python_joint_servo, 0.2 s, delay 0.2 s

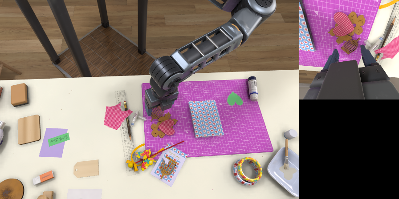R joints -15 78 98 120 104 88 101, 639 -288 39, 0 0 -100, -44 -90 0, 70. Torso joints 239. Camera 792 -563 726, -26 36 -90, 76 65 4
arm.servo_j([-0.265, 1.369, 1.718, 2.087, 1.822, 1.544, 1.756])
arm.gripper.move(0.070)
torso.move(0.239)

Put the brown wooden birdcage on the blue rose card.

arm.servo_j([-0.265, 1.340, 1.763, 2.064, 1.870, 1.515, 1.747])
